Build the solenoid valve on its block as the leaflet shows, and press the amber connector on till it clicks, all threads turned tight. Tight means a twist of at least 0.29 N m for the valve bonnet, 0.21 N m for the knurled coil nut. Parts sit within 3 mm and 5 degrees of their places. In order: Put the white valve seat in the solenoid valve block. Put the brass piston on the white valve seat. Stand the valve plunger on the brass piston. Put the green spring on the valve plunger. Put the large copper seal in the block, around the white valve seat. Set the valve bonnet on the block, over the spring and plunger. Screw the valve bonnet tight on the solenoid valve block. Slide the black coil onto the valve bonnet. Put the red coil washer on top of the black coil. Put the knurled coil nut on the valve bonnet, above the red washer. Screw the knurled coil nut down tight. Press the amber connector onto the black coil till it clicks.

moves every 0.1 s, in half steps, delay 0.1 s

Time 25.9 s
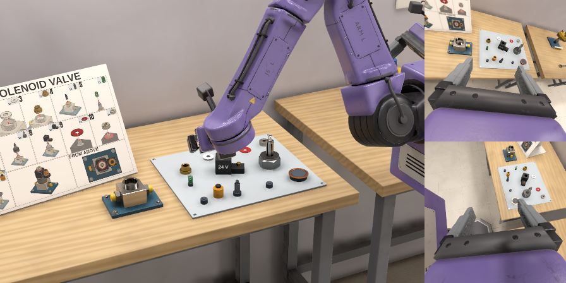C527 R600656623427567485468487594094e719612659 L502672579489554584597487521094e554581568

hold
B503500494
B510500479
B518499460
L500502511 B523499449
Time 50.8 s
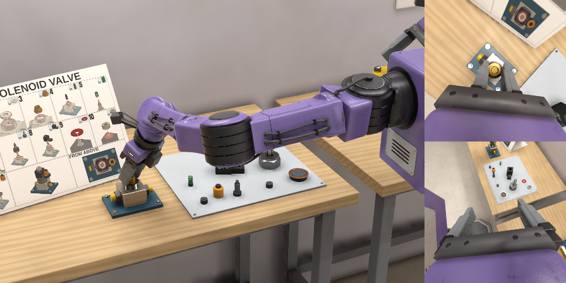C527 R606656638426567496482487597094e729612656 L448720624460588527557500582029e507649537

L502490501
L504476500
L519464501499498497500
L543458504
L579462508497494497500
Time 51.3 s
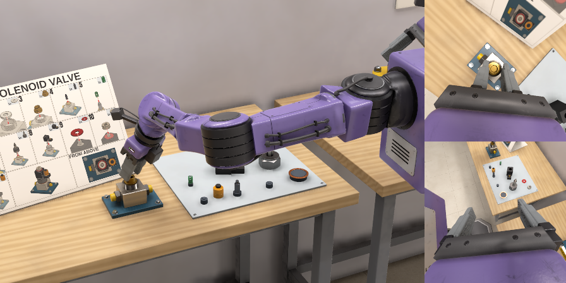C527 R606656638426567496482487597094e729612656 L449716624461588527557500582029e508649536

L610470509497492497500
L636482511496488494500
L648490512496486494500
L653498511497486492500
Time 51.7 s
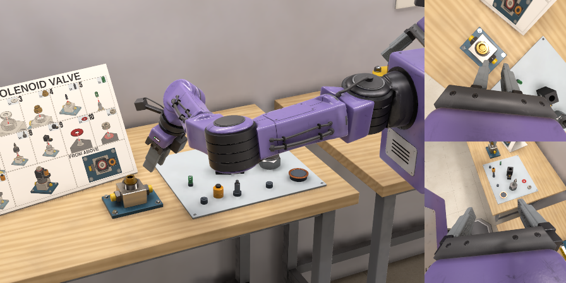C527 R606656638426567496482487597094e729612656 L466712626461589524553500585029e509650533

L655506512497486492500
L653510511497488492500
L650514512496488494500
L638518510496488494500
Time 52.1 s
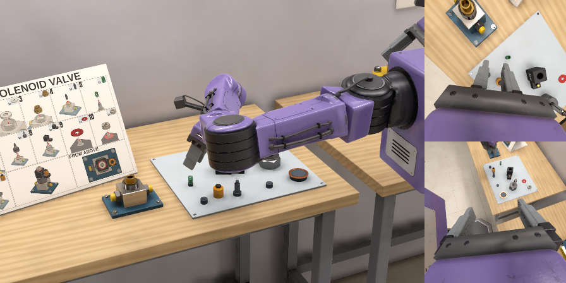C527 R606656638426567496482487597094e729612656 L490712628463591520546500589029e509650534

L623524510496490494500
L600530508498492495500
L575538506
L549540502
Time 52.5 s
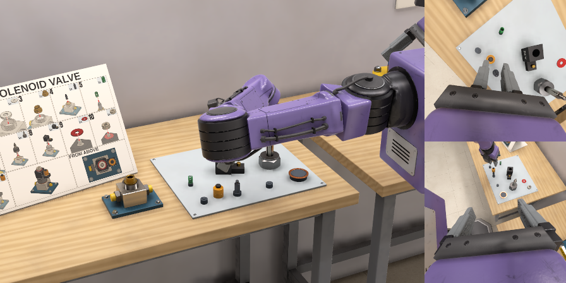C527 R606656638426567496482487597094e729612656 L509716630464592516542500591029e506649541

L525536501
L511524500
hold
hold
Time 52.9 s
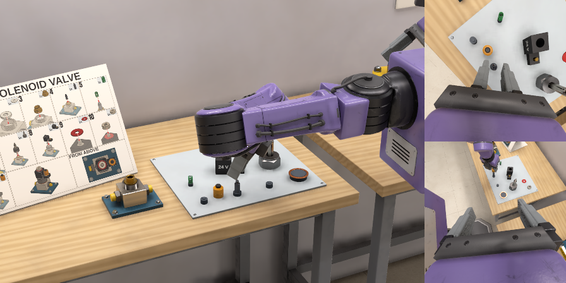C527 R606656638426567496482486597094e729612656 L513721630464592516541500591029e505649545

L500502500
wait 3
L500516500
L500532500
L500546500
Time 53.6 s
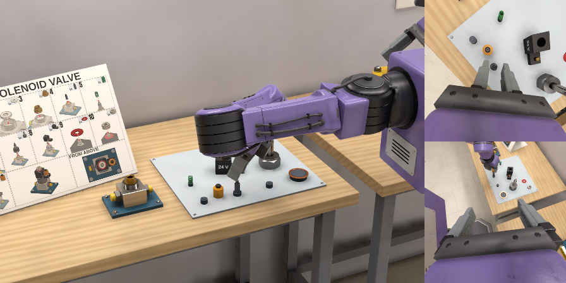C527 R606656638426567496482487597094e729612656 L513722630465592516541500591029e504649545

L500546500
L499538502
L500528500
hold
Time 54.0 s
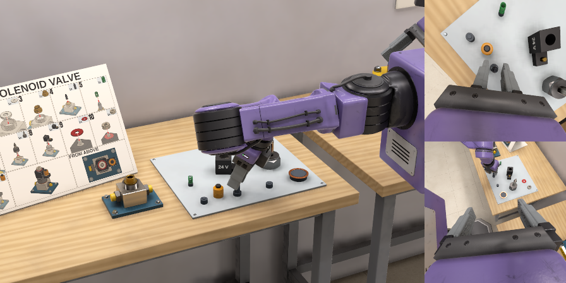C527 R606656638426567496482487598094e729612656 L513729630465592516541500591029e504649548

hold
hold
hold
L500500500500498500482
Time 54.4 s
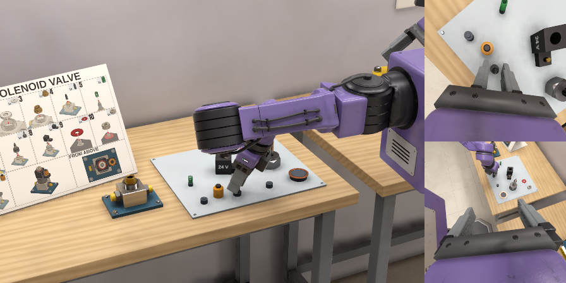C527 R606656638426567496482486597094e729612656 L513731630465592516541500591029e504649549

hold
hold
L500500500500500500497
L500490500
L502472501
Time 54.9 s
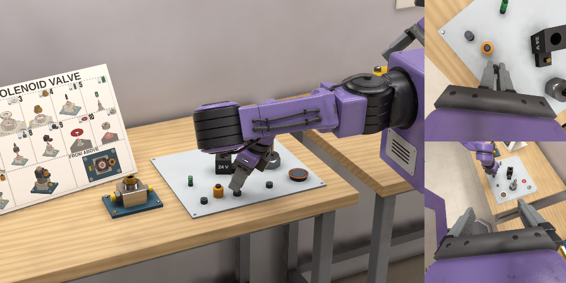C527 R606656638426567496482487597094e729612656 L513731630464592516540500591013e504649549

L497450501
L489434500
L465428497
L434430493
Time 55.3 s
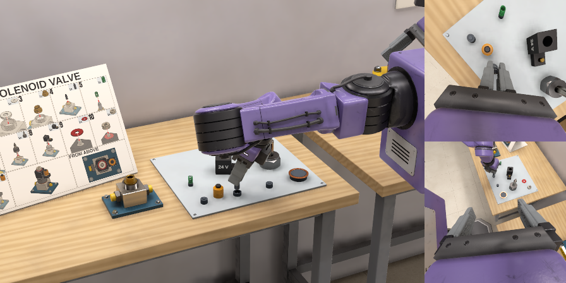C527 R606656638426567496482487597094e729612656 L512723630465592516541500591013e505649545

L400436491
L380444489e516498455
L367452488
L361458486
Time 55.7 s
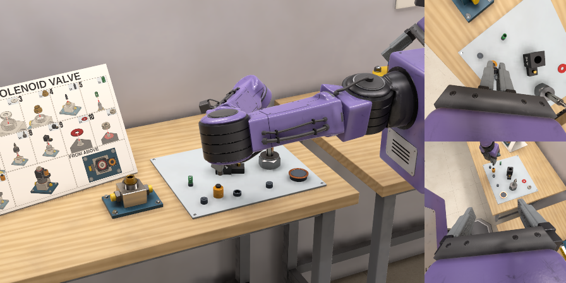C527 R606656638426567496482487597094e729612656 L498713629465592516541500591013e507649537

L359462487500500500500
L357466486
L359470487
L363478488
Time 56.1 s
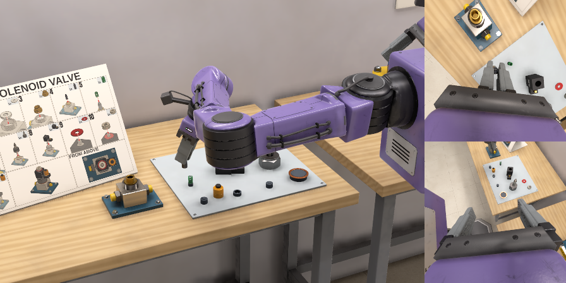C527 R606656638426567496482487597094e729612656 L478708627465592516541500591013e508649535

L373486490
L385496491
L407510491
L431524494
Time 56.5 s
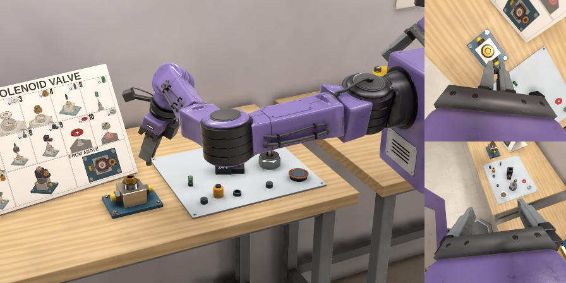C527 R606656638426567496482486597094e729612656 L458706625466593516541500591013e507649538

L457532496
L477530497
L492524499
hold
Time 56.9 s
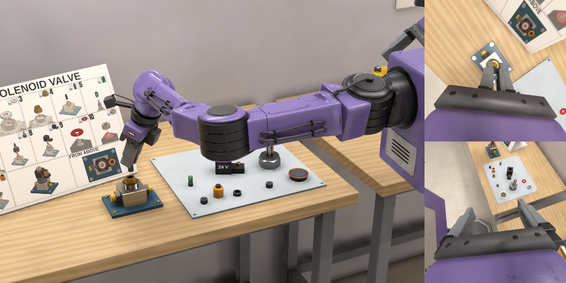C527 R606656638426567496482486597094e729612656 L448710624465593515541500591013e506648541

hold
hold
hold
hold
hold
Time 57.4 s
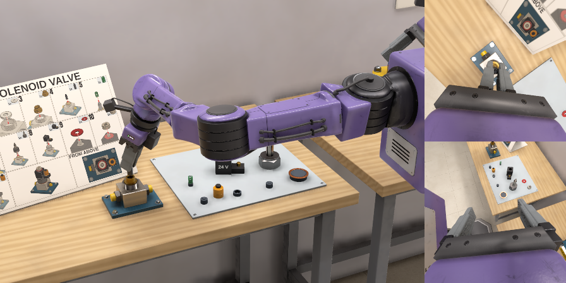C527 R606656638426567496482487597094e729612656 L448712624465592516541500591013e506648542

hold
L500504500
L500508500
L500512500
L500514500
L500514500
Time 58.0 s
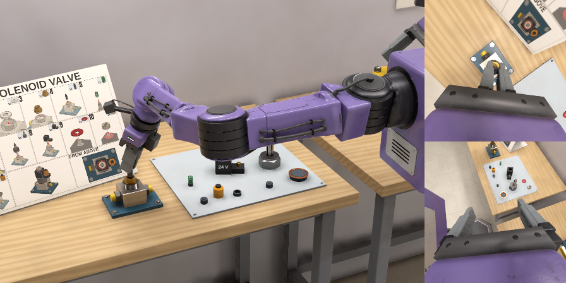C527 R606656638426567496482487597094e729612656 L448713624465592516541500591013e505648542

L500516500
L500516500
L500514500
L500510500
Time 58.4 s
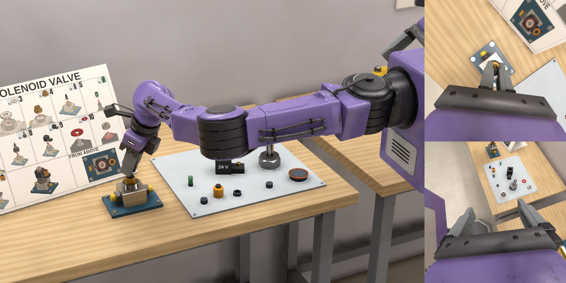C527 R606656638426567496482487597094e729612656 L448715624465592516541500591013e505648542

hold
hold
hold
L500502500500500500515
hold
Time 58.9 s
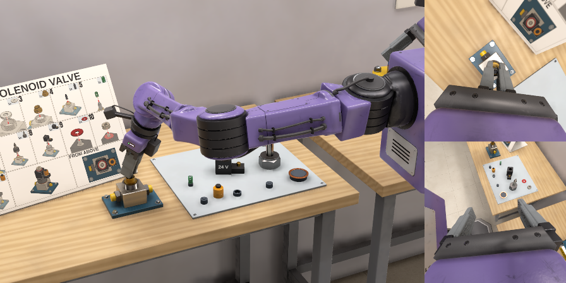C527 R606656638426567496482486597094e729612656 L448716624465592516541500591025e505649543

hold
hold
L503490499
L503472499
L507456503500502500500
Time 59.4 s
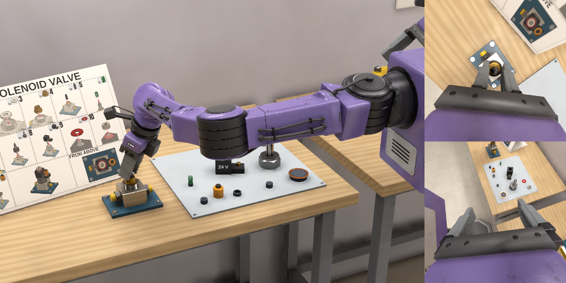C527 R606656638426567496482487597094e729612656 L448716624465592516541500591028e505649543

L518446509499504502500
L541454521501508503500
L567470533503510503500
L590494544502512505500
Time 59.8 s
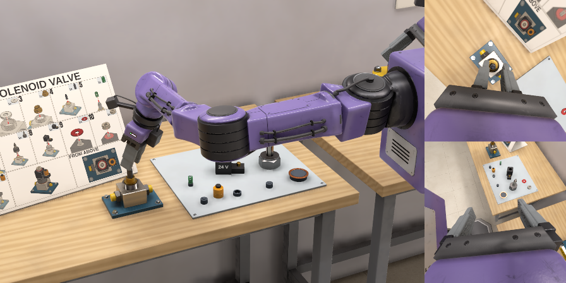C527 R606656638426567496482487597094e729612656 L450709625465592516542500591028e506649541

L606518553502514505500
L612536555502516505500
L610546554504516506500
L600548551504516506500
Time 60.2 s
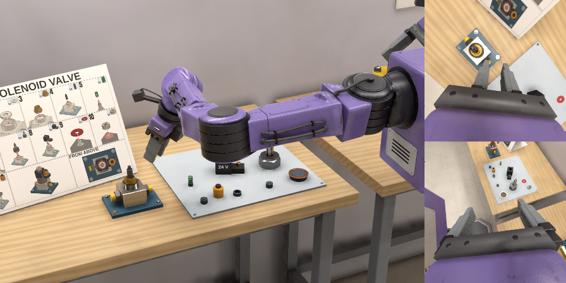C527 R606656638426567496482487597094e729612656 L465710633463591520549500587028e506649541

L588548544505514504500
L570546534503512503500
L552546525
L533542515
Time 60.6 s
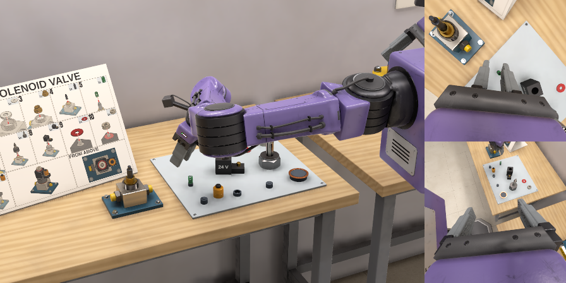C527 R606656638426567496482487597094e729612656 L481718641462589525556500583028e504648546

L517534507
L507524503
L502514501
hold
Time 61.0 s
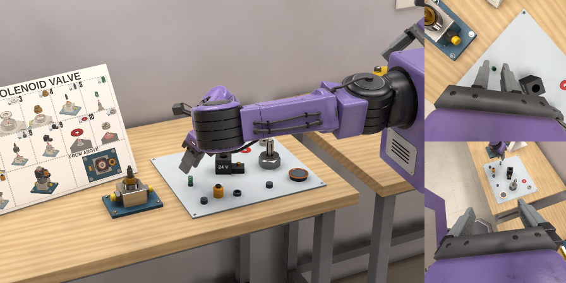C527 R606656638426567496482487597094e729612656 L484723642462589526557500582028e504648548

hold
hold
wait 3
L500514500
L500526500
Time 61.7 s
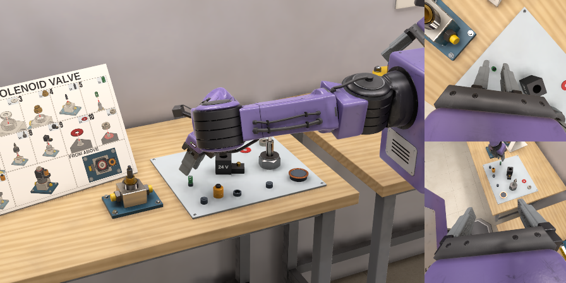C527 R606656638426567496482487597094e729612656 L484724642462589526557500582028e504648549

L500536500
L500536500
L500530500
L501522498
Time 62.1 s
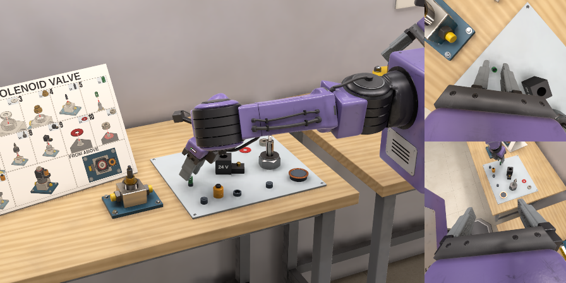C527 R606656638426567496482487597094e729612656 L484729642462589526557500582028e503648550

L500512500
hold
hold
hold
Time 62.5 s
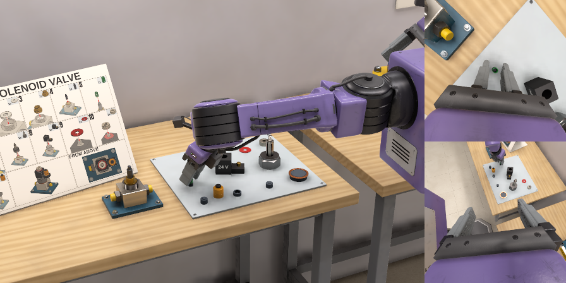C527 R606656638426567496482486597094e729612656 L484732642462589526557500582028e503648551

L500500500500502500482
hold
hold
hold
hold
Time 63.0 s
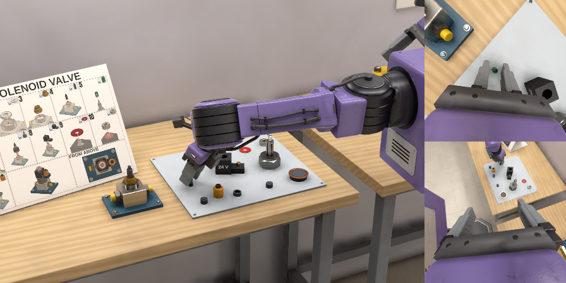C527 R606656638426567496482487597094e729612656 L484732642463589526557500582028e503648551

hold
L500496500500500500497
L500480500
L500460500
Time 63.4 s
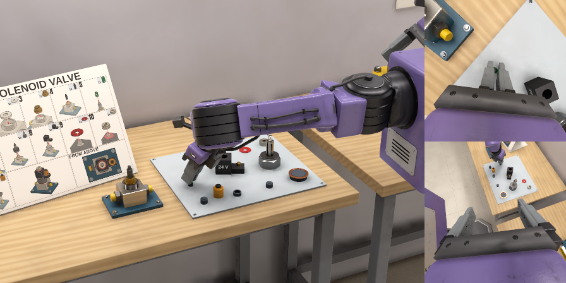C527 R606656638426567496482487597094e729612656 L484732642463589526557500582011e503648551

L493442495
L481430488
L454422475500498500500
L425418462
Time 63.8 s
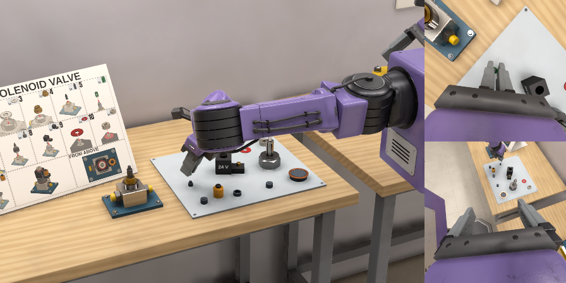C527 R606656638426567496482487597094e729612656 L483724642463589526557500582011e504648548

Re500502500 L403416453e517500446
L394418447
L392424446500498500500
L394432447
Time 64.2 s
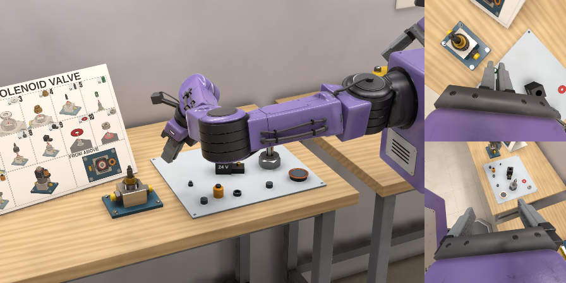C527 R606656638426567496482487597094e729612656 L470711635463589526557500582011e506649540

L403450451
L413470454
L432498466
L453518477
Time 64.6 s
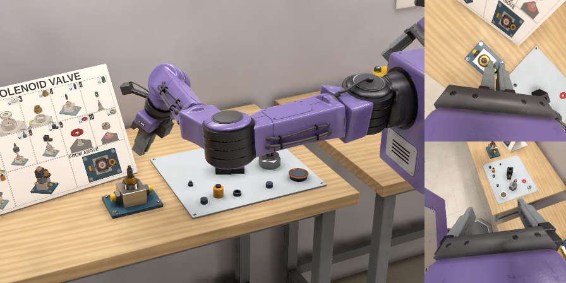C527 R606656638426567496482487597094e729612656 L454702627462589526556500583011e508649536

L475530488
L490528494
hold
hold
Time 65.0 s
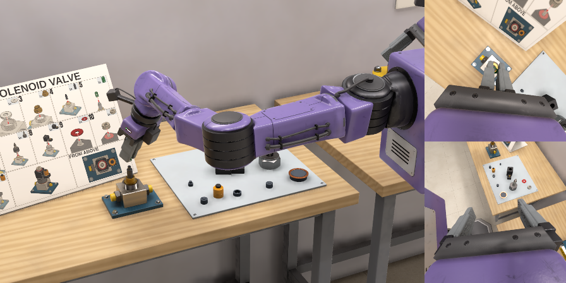C527 R606656638426567496482487598094e729612656 L448706624462589526556500583011e508649536

L500504500
L500502500
hold
hold
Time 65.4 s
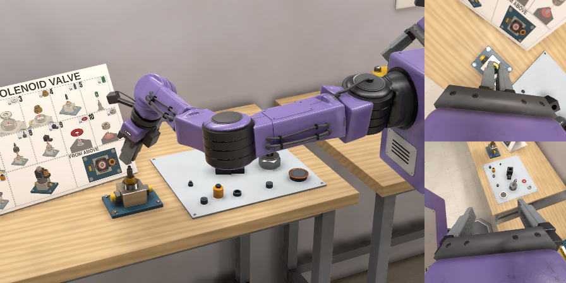C527 R606656638426567496482486597094e729612656 L448707624462589526556500583011e508649536

hold
L500502500
L499506502
L497510501
L499510502
L500512500
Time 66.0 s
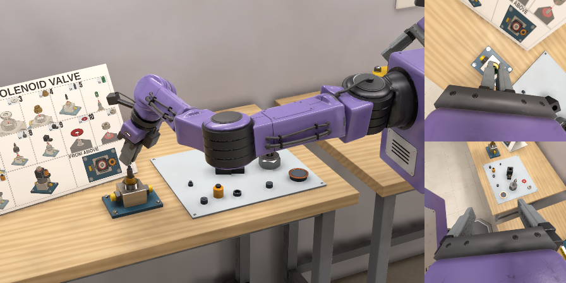C527 R606656638426567496482486597094e729612656 L448708624462589526556500583011e508649536

L502512501
L500512500
L500510500
hold
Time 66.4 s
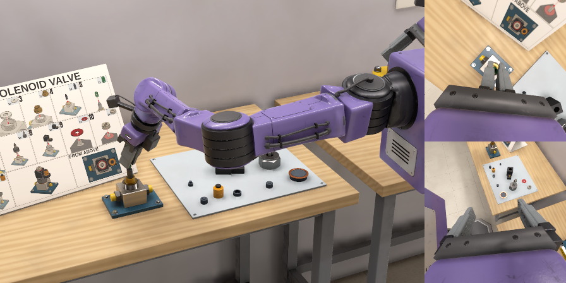C527 R606656638426567496482487597094e729612656 L448710624462589526556500583011e507649537

L500504500
hold
hold
hold
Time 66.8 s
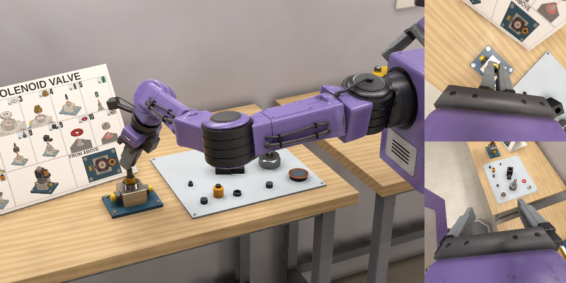C527 R606656638426567496482487597094e729612656 L448710624462589526556500583011e507649537

L500500500500500500540
L500500500500500500540
L500500500500500500540
L500500500500500500520
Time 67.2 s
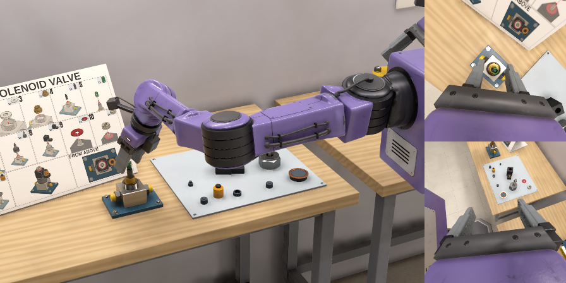C527 R606656638426567496482487597094e729612656 L448711624462589526556500583052e507649537

hold
hold
L502490501
L504476501
L516464504
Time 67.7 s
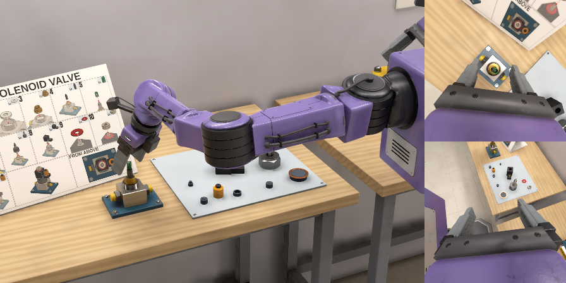C527 R606656638426567496482487597094e729612656 L448710624462589526556500583067e507649537

L536460508500502500500
L567466516498506499500
L600478525499512497500
L626490531497518497500
